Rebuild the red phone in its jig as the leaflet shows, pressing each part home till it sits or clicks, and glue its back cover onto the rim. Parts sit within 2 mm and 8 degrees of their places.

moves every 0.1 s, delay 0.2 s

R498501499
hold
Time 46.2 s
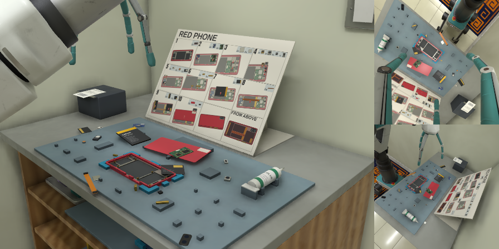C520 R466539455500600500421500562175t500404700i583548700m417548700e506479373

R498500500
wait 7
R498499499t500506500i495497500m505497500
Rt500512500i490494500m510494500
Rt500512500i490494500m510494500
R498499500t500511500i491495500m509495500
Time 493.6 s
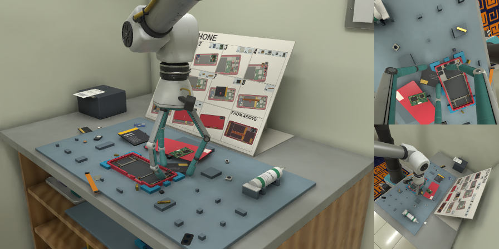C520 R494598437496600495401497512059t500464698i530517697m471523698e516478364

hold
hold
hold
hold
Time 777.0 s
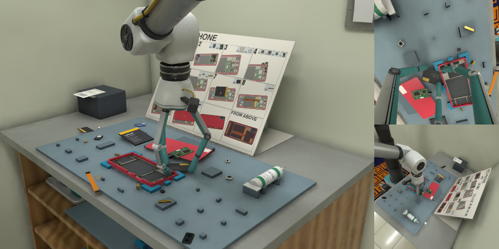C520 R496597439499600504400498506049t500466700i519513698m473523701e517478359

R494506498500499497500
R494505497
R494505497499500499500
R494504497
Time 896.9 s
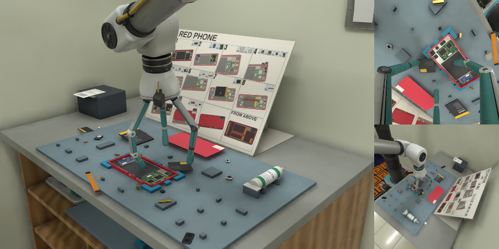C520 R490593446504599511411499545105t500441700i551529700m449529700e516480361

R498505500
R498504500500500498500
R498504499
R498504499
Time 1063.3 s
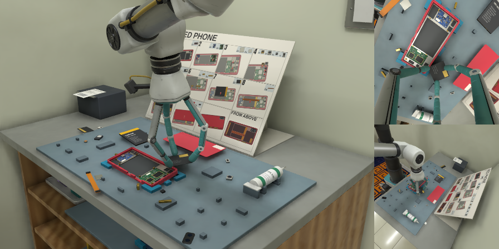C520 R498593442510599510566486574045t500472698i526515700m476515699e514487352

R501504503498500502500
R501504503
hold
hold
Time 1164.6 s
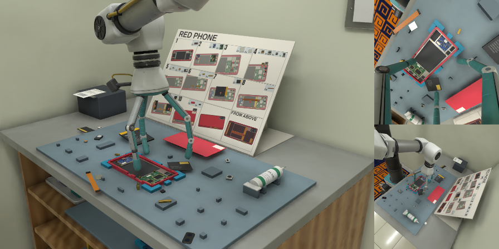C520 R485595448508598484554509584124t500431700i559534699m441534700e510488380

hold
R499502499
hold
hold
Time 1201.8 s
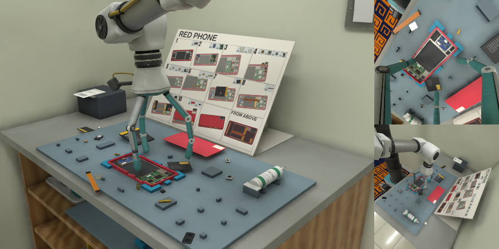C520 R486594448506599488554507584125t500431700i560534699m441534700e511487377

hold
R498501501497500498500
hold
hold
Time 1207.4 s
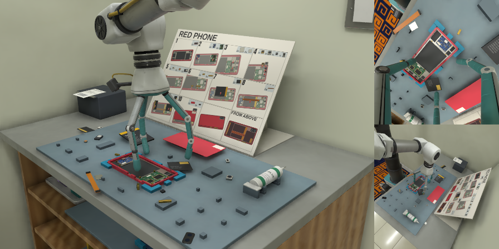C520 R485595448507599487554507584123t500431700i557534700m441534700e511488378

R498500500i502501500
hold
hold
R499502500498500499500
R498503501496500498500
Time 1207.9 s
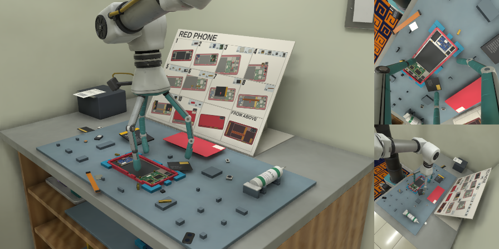C520 R485594448506599488553507584124t500431700i559534700m441534700e511487377

R498503501496500497500
R498501500497500498500
hold
hold
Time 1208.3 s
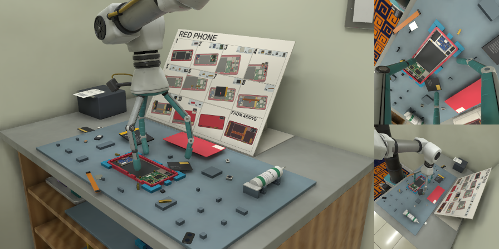C520 R485595449508598485554508584124t500431700i559534700m441534700e510488380

hold
hold
hold
hold
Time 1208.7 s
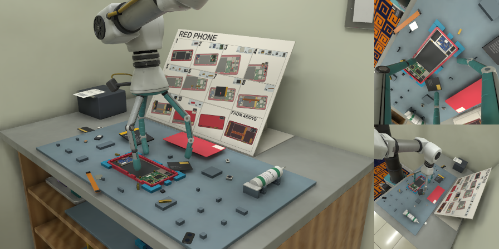C520 R485595448508598484554509584124t500431700i559534699m441534700e510488380

hold
hold
hold
hold
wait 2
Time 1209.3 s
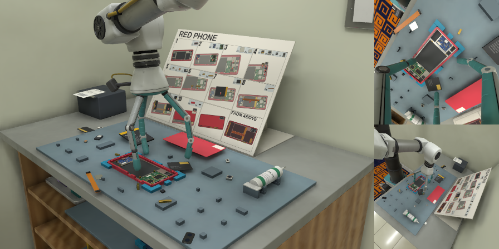C520 R485595448508598484554509584124t500431700i559534699m441534700e510488380

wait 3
Ri499499500
hold
hold
R499500499502500501500
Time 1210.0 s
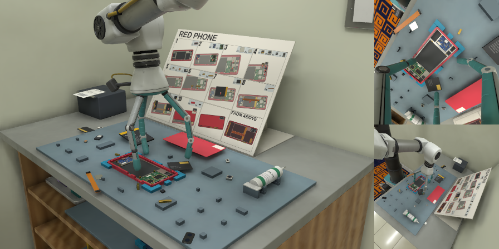C520 R485595448508598484554509584124t500431700i560534699m441534700e510488380

R499499498504500502500
hold
hold
hold
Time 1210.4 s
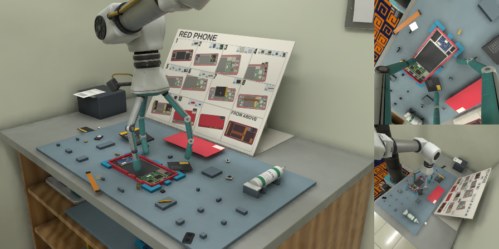C520 R485595448507599487554508584124t500431700i559534699m441534700e511488378

hold
Ri501500500
hold
R499500500
hold
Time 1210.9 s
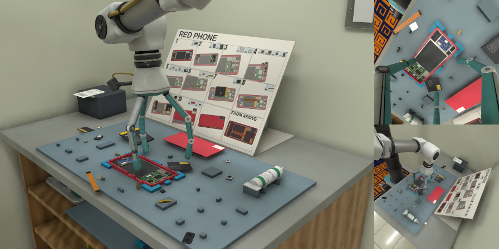C520 R485594448506599488553507584124t500431700i559534699m441534700e511488377

hold
R498501500498500499500
R498503501496500498500
R498503501496500498500
hold
R498501499499500499500i500501500
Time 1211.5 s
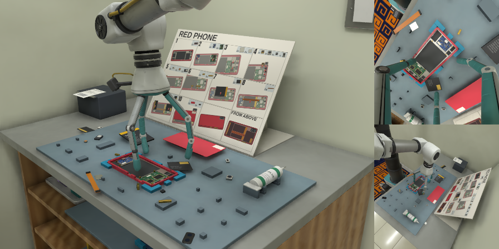C520 R485595448507599486554508584124t500431700i559534699m441534700e511488378

hold
Ri500501500
hold
hold
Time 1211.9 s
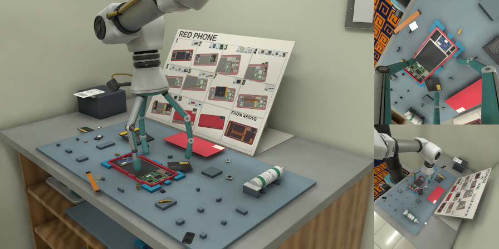C520 R485595448508598484554509584124t500431700i559534699m441534700e510488380

Ri500501501
hold
hold
hold
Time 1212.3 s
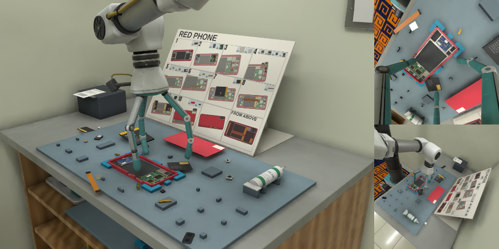C520 R485595448508598484554509584124t500431700i559534699m441534700e510488380

hold
hold
hold
hold
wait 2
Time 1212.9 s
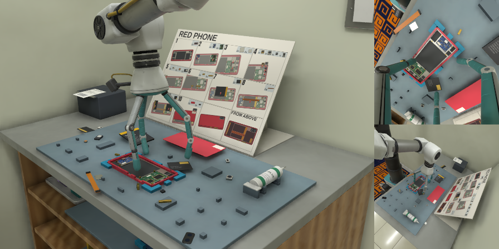C520 R485595448508598485554509584124t500431700i559534700m441534700e510488380

Ri501502500
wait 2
R499500499501500501500
R500499499503500502500
R500499499504500502500
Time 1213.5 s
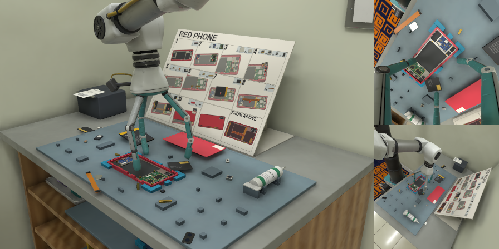C520 R485595448508598485554509584124t500431700i559534700m441534700e510488380

Ri500499500
hold
R498500500
hold
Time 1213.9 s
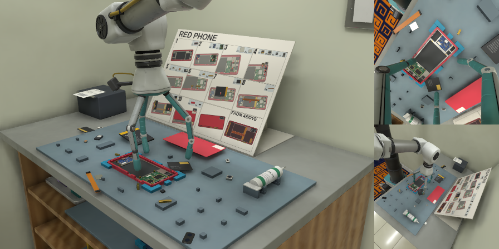C520 R485594448506599488553507584125t500431700i560535700m441534700e511488377

R498500499499500499500
R498501500497500498500
R498503501496500497500
R498503501496500498500
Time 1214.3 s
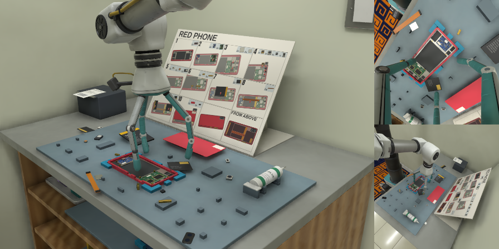C520 R485594448506599488553507584125t500431700i560535700m441534700e511488377

hold
hold
hold
hold
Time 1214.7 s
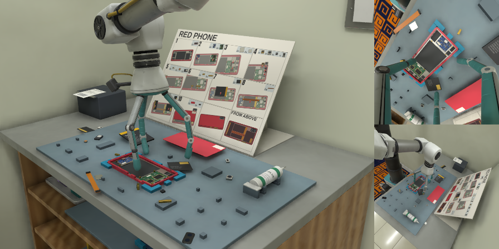C520 R485595448508598484554509584124t500431700i560534700m441534700e510488380

hold
Ri499500500
hold
hold
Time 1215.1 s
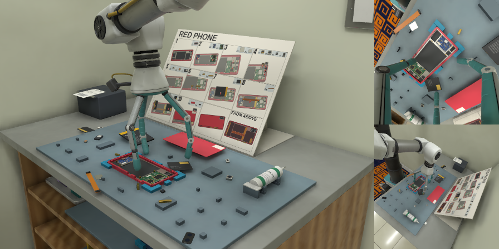C520 R485595448508598484553509584124t500431700i560534700m441534700e510488380

hold
Ri499499500
hold
hold
hold
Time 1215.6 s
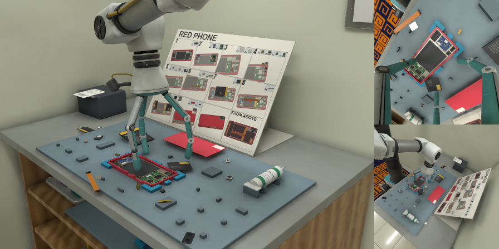C520 R485595448508598484553509584125t500431700i560535699m441534700e510488380

hold
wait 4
Ri498498501
R499500499502500500500
R499499498504500501500
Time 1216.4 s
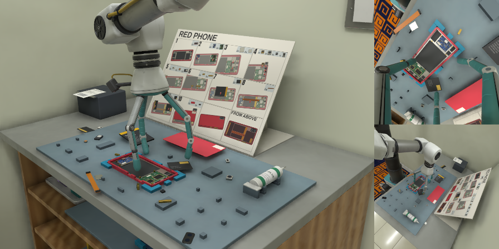C520 R485595448508598484554509584125t500431700i560535699m441534700e510488380

R499498498
R499498499502500501500i500501500
Ri501501500
hold
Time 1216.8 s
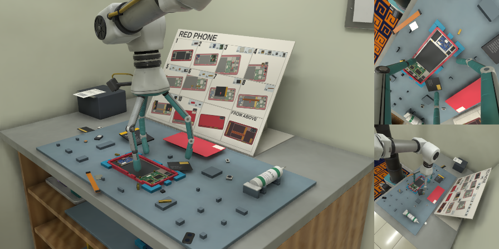C520 R485594448507599488554507584123t500431700i558533700m441534700e511488377

hold
hold
hold
R498502500498500499500e498498510
R498503501496500498500
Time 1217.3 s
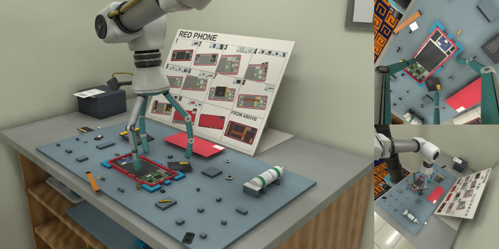C520 R485594448507599488553507584124t500431700i559534700m441534700e511488377

R498503501496500498500
hold
hold
hold
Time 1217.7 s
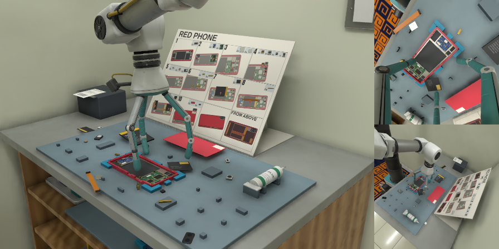C520 R485595448508598485554509584123t500431700i558533700m441534700e510487380

Ri501501500
hold
hold
hold
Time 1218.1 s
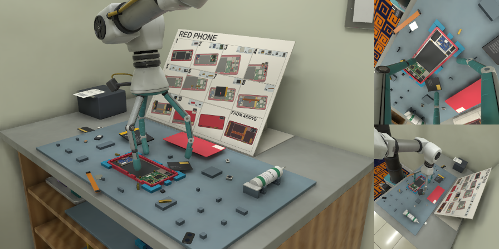C520 R485595448508598485554509584124t500431700i559534700m441534700e510487380

hold
hold
Ri501501499
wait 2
Ri501501500
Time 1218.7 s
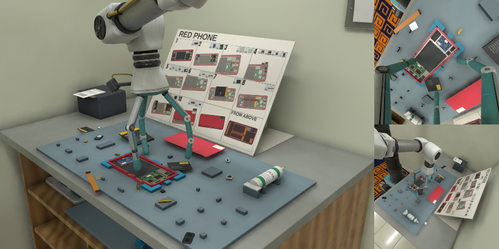C520 R485595448508598484554509584124t500431700i559534699m441534700e510487380

hold
hold
Ri501501501
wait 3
R499500499502500500500i502501500
R499499498503500501500
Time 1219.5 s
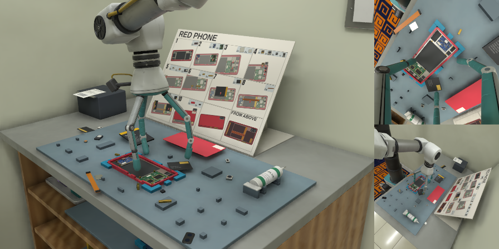C520 R485595448508598485554509584124t500431700i559534700m441534700e510487380

R499498498504500502500
R500498499502500501500i500499500
Ri499499500
hold
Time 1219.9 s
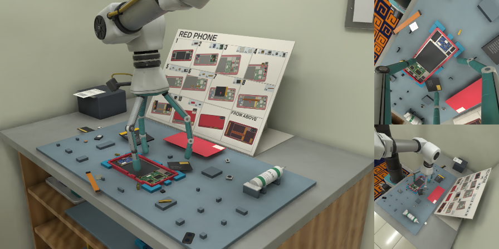C520 R485594448507599487553507584125t500431700i560535700m441534700e511487378

hold
R498501500
R498502500498500499500
R498503501496500498500
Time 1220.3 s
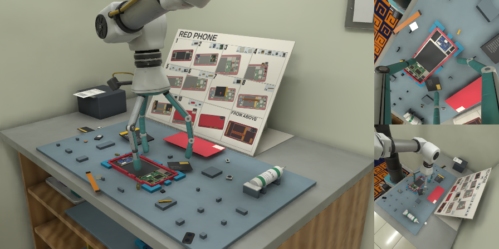C520 R485594448506599488553507584124t500431700i560534700m441534700e511487377

R498503501496500498500
R498502500497500498500
R498501499
hold
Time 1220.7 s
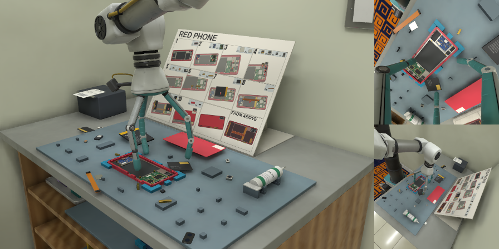C520 R485595449508598485554509584124t500431700i560534699m441534700e510487380

hold
hold
Ri499500500
hold
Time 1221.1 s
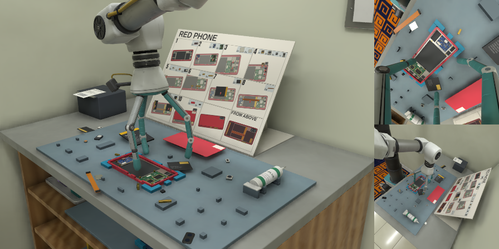C520 R485595448509598484554509584124t500431700i560534699m441534700e510487380

hold
hold
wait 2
Ri499499501
hold
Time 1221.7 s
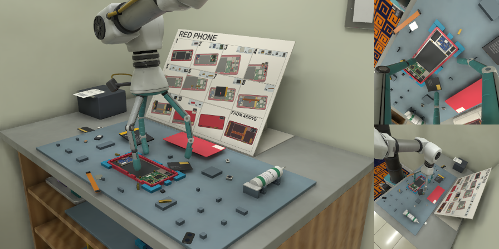C520 R485595448508598484554509584125t500431700i560535699m441534700e510487380

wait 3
Ri498499501
hold
hold
R499500498502500501500
R499499498504500502500i498499500
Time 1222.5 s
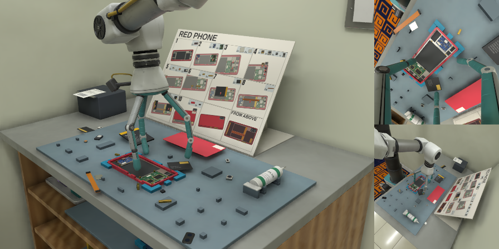C520 R485595448508598484554509584124t500431700i559534700m441534700e510487380

hold
Ri501500500
R499500500i502501500
hold
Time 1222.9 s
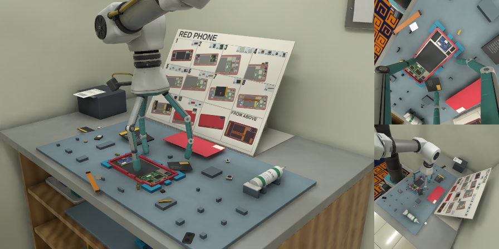C520 R485594448507599488554507584123t500431700i557533700m441534700e511487377

hold
hold
hold
R498501500498500499500
R498502501496500498500
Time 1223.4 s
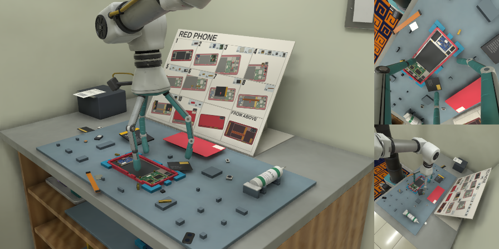C520 R485594448506599488553507584124t500431700i559534700m441534700e511487377

R497503501496500497500
R498502501497500498500
hold
hold
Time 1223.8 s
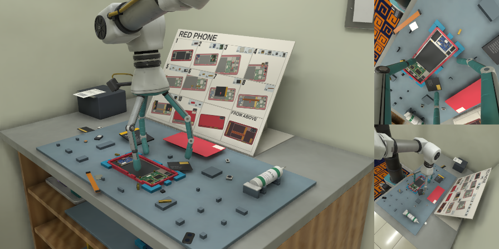C520 R485595448508599485554508584124t500431700i559534700m441534700e510487380

Ri501501500
hold
Ri501501499
hold
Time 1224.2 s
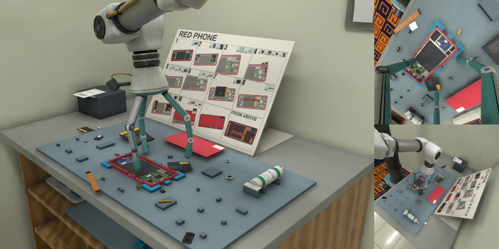C520 R485595448509598484554509584124t500431700i559534700m441534700e510487380

hold
hold
hold
hold
hold
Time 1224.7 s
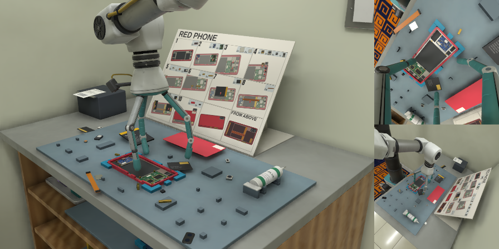C520 R485595448509598484554509584124t500431700i559534699m441534700e510488380

Ri501501501
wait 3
Ri501500500
hold
hold
R499500498502500501500
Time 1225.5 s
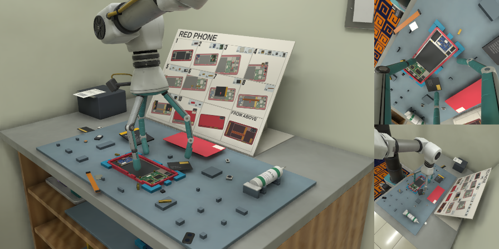C520 R485595448508598484554509584124t500431700i559534700m441534700e510488380

R499499498504500502500
hold
hold
R499499500
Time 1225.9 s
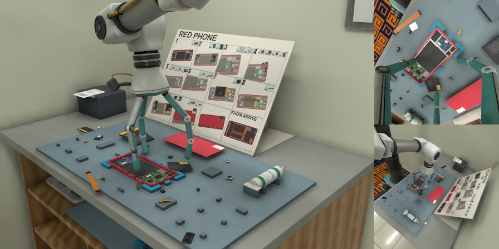C520 R485595448507599487553507584124t500431700i560534700m441534700e511487379

hold
hold
hold
R498502500498500499500
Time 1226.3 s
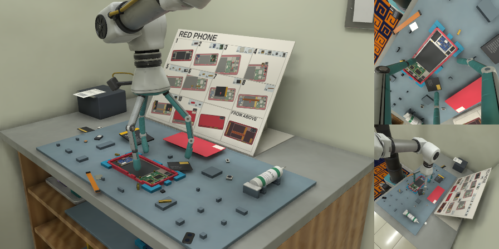C520 R485594448506599488553507584124t500431700i560534700m441534700e511487377

R498503501496500498500
R498503501496500497500
hold
R498501499499500499500
hold
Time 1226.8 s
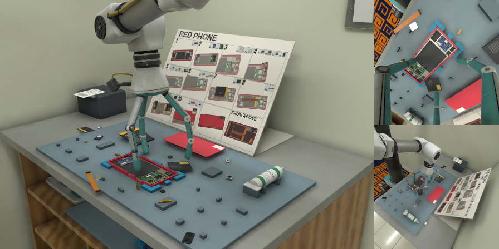C520 R485595448508599485554509584124t500431700i560534700m441534700e510488380

Ri499500500
hold
hold
hold
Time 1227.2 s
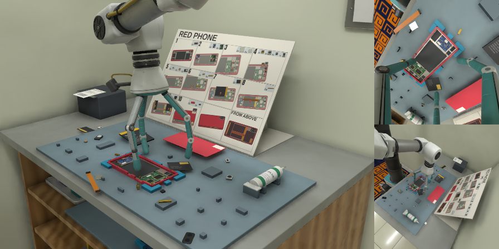C520 R485595448509598484554509584125t500431700i560534699m441534700e510488380

hold
hold
hold
hold
hold
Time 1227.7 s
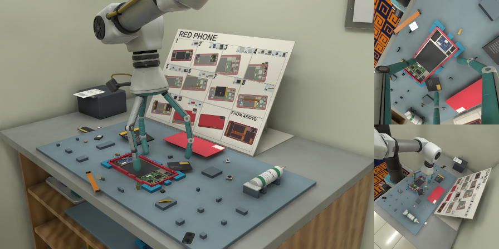C520 R485595448509598484554509584124t500431700i560535699m441534700e510488380

Ri499499501
hold
hold
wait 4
R499500499502500501500
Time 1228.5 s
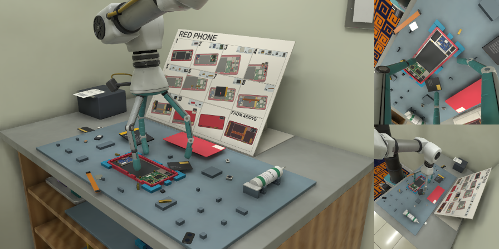C520 R485595448508598485554509584124t500431700i559535700m441534700e510488380

R499499498503500502500
R499499498504500502500i499498500
Ri500500499
R499499500501500500500
